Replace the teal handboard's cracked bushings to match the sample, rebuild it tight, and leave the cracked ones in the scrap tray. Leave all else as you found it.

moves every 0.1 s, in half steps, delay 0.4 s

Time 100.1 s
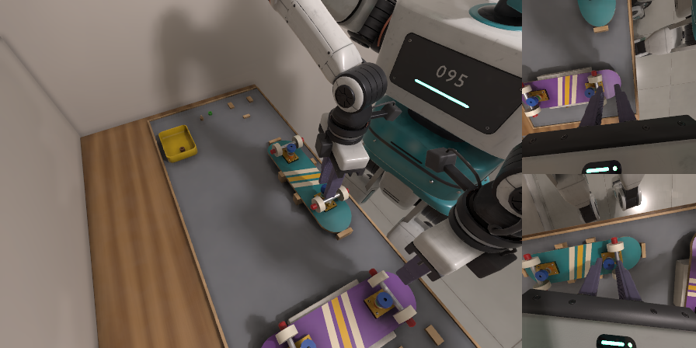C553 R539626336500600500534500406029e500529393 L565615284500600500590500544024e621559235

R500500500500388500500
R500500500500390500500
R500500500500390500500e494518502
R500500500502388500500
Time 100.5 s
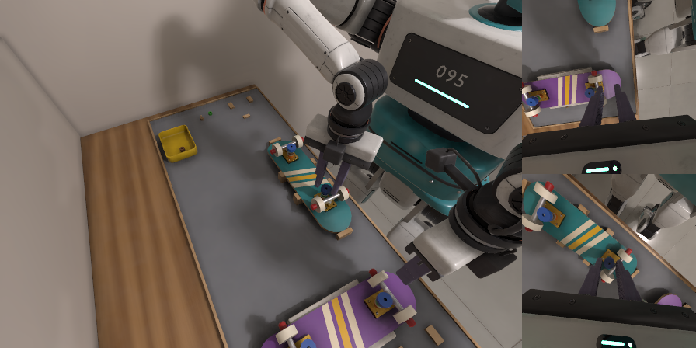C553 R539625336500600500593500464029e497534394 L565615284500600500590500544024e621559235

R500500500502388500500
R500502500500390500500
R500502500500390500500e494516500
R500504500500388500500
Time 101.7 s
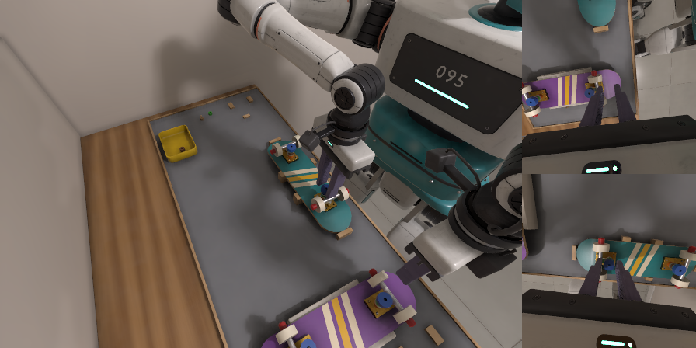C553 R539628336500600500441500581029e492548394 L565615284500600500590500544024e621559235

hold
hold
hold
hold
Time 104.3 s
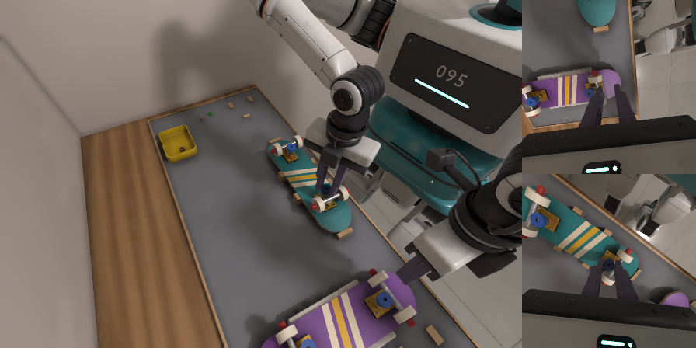C553 R539628336500600500565500424024e498533392 L565615284500600500590500544024e621559235

R500500500500534500505
hold
hold
hold
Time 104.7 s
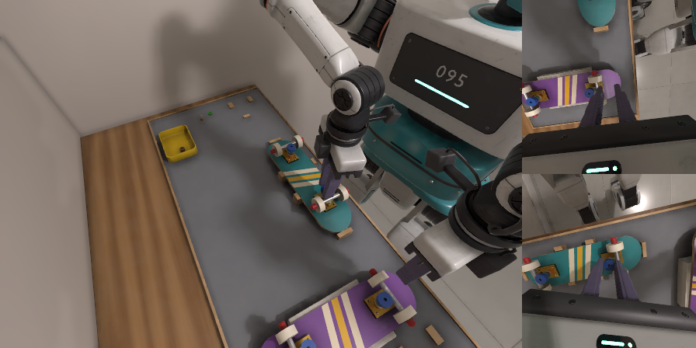C553 R539628336500600500498500400024e500528392 L565615284500600500590500544024e621559235

hold
R500500500500492500500
R500494500500452500500
R500488500500410500500
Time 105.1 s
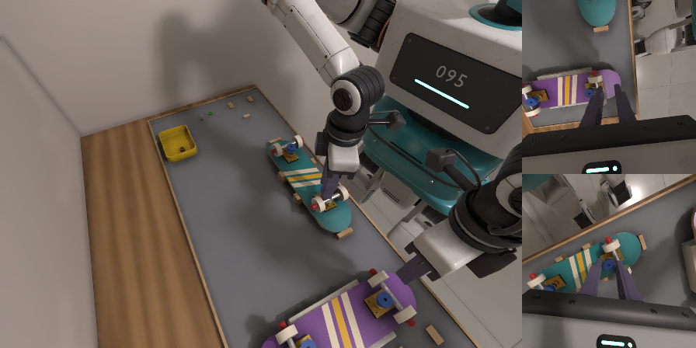C553 R539628336500600500489500401029e501528392 L565615284500600500590500544024e621559235

R500488500500394500500
R500492500500390500500e490516505
R500496500500388500500
R500498500500388500500
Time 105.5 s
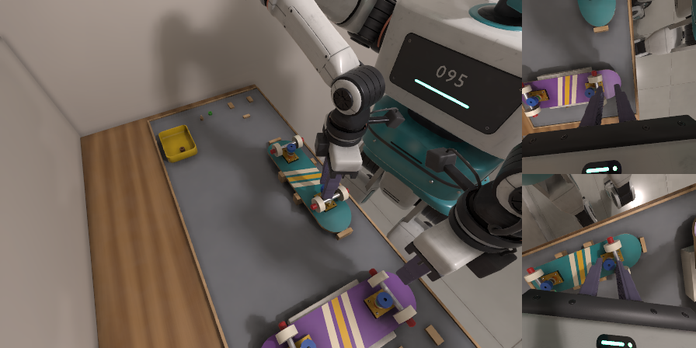C553 R539627336500600500514500401029e499530393 L565615284500600500590500544024e621559235

R500500500500390500500
R500500500500390500500
R500500500500388500500e494516502
R500500500500388500500
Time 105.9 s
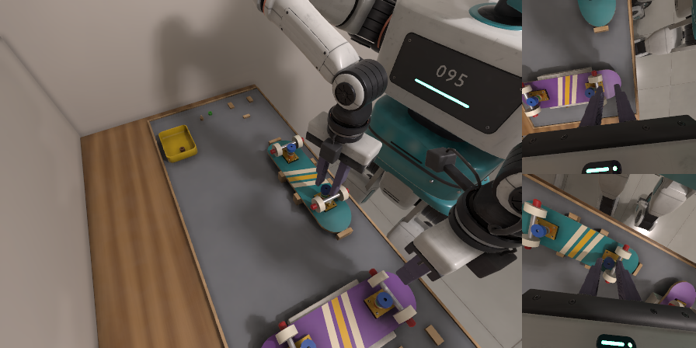C553 R539625336500600500584500446029e497535394 L565615284500600500590500544024e621559235

R500500500500390500500
R500500500500390500500
R500500500500388500500e496514500
R500502500502388500500
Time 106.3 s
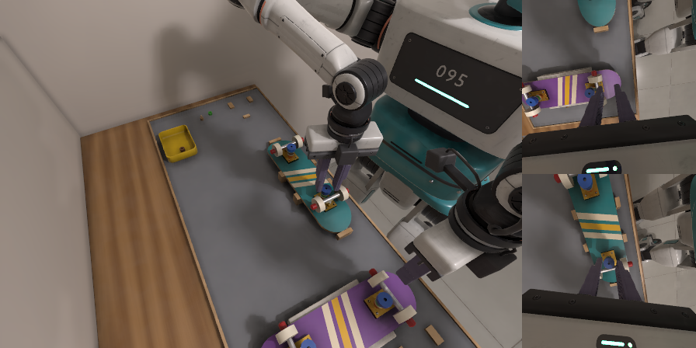C553 R539625336500600500596500528029e495540394 L565615284500600500590500544024e621559235

R500504500500390500500
R500508500500390500500
R500512500500388502500e496516496
R500514500500388500500e498514496
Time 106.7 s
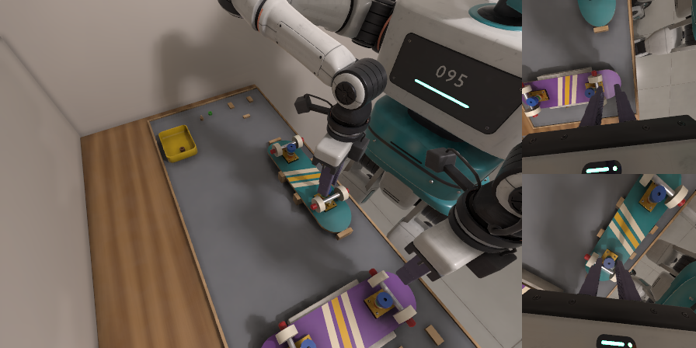C553 R539625336500600500542500591029e493544394 L565615284500600500590500544024e621559235

R500508500502390500500
R500502500502398500471
R500500500500436500500
hold
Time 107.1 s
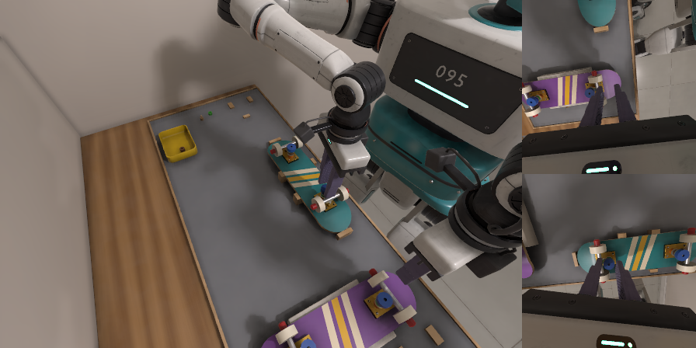C553 R539627336500600500459500591029e492548394 L565615284500600500590500544024e621559235

hold
R500500500500504500500
R500500500500524500500
R500500500500548500500
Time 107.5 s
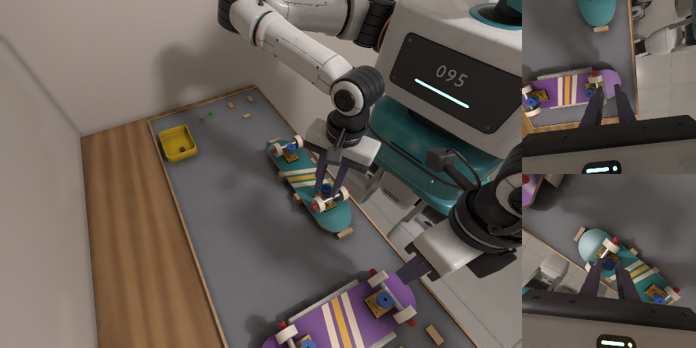C553 R539628336500600500415500552022e492550394 L565615284500600500590500544024e621559235

R500500500500576500500e504486498
R500500500500600500500
R500500500500610500500
R500500500500612500500
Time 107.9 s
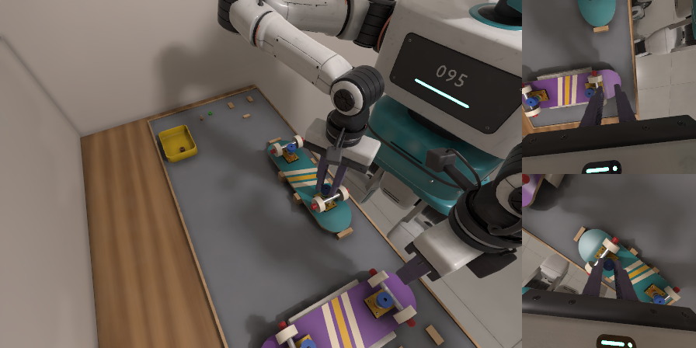C553 R539628336500600500422500563022e492550394 L565615284500600500590500544024e621559235

R500500500500612500500e504482500
R500500500500610500500
R500500500500610500500
R500500500500612500500
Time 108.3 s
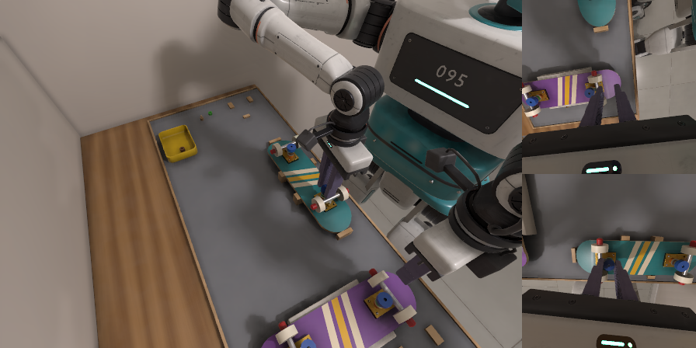C553 R539628336500600500487500599022e492547394 L565615284500600500590500544024e621559235

R500500500500612500500e508480497
R500500500500610500500
R500500500500610500500
R500500500500612502500
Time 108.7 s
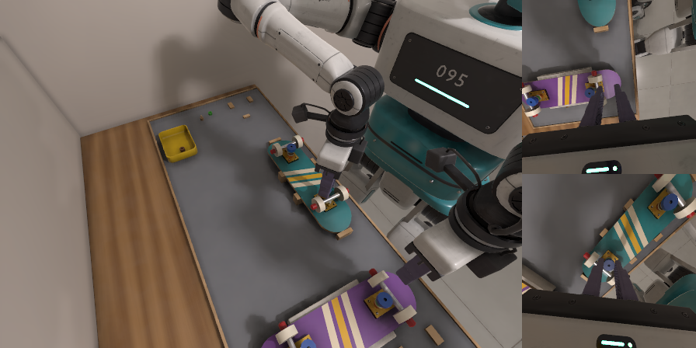C553 R539628336500600500566500575022e493544393 L565615284500600500590500544024e621559235

R500500500500612502500e508476497
R500500500500612500500
R500500500500610500500
R500500500500610502500e510476497
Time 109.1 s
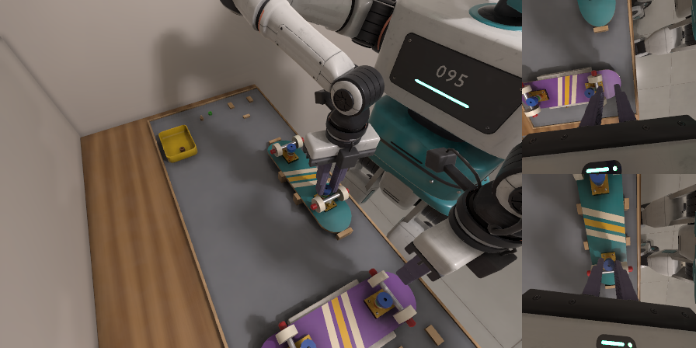C553 R539628336500600500600500499022e495540393 L565615284500600500590500544024e621559235

R498500500500612502500
R498500500500608500500
R498500500500588500500
R500500500500562500500e510482497
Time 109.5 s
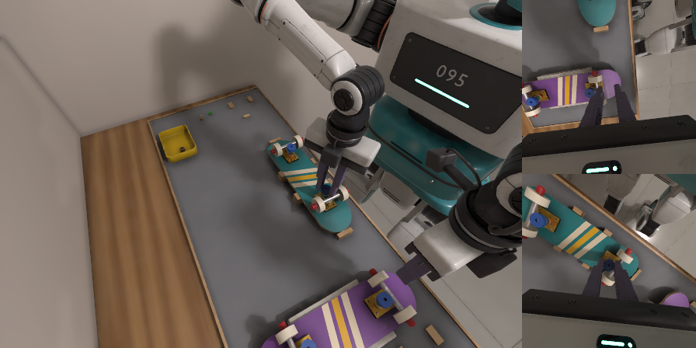C553 R539628336500600500565500424022e497535393 L565615284500600500590500544024e621559235

R500500500500534500500
hold
hold
R500500500500498500514
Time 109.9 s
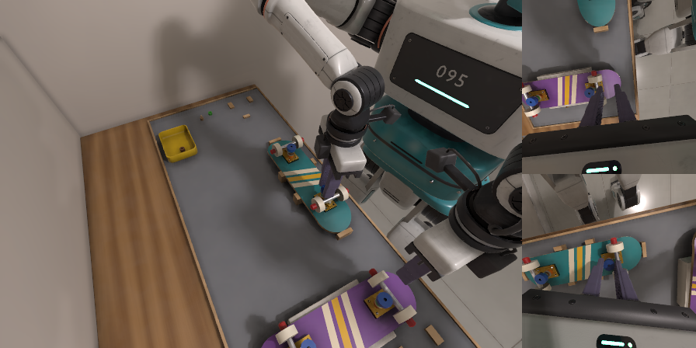C553 R539628336500600500498500400022e499531392 L565615284500600500590500544024e621559235

R500500500500498500507
hold
hold
hold
